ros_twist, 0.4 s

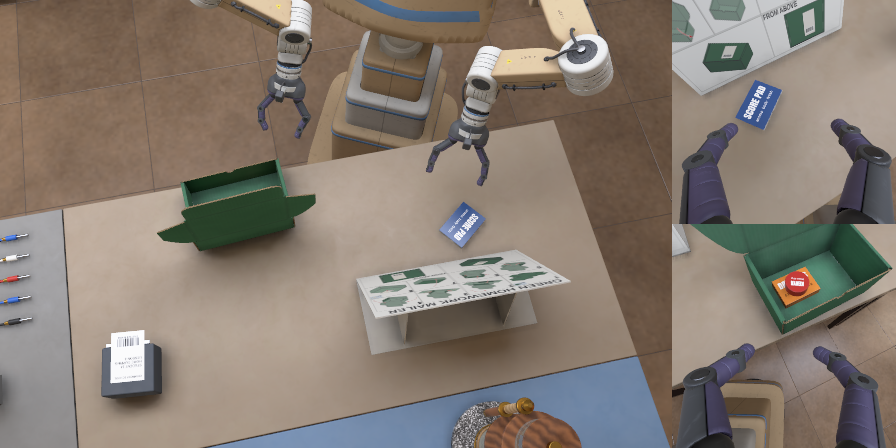R 407 -225 136, 57 0 -82, 0 -100 0, 68, tips 0 -43 146, 0 42 146. L 412 221 134, 57 -1 -82, -2 -100 0, 110, tips 0 64 146, 0 -63 147. Base. Camera 1091 83 1545, -32 -8 -94, -26 97 1

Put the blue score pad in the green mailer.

right_twist: {linear: {x: 0.000, y: 0.005, z: 0.001}, angular: {x: 0.00, y: 0.00, z: 0.00}}
right_gripper: {position: 0.069}
right_thumb: {thumb_x: 0.000, thumb_y: 0.000, thumb_z: 0.000}
right_index: {index_x: 0.000, index_y: 0.000, index_z: 0.000}
left_twist: {linear: {x: 0.104, y: 0.109, z: -0.126}, angular: {x: 0.00, y: 0.01, z: -0.74}}
left_gripper: {position: 0.095}
left_thumb: {thumb_x: 0.000, thumb_y: -0.009, thumb_z: -0.001}
left_index: {index_x: 0.000, index_y: 0.009, index_z: 0.000}
cmd_vel: {linear: {x: 0.000, y: -0.001}, angular: {z: 0.001}}
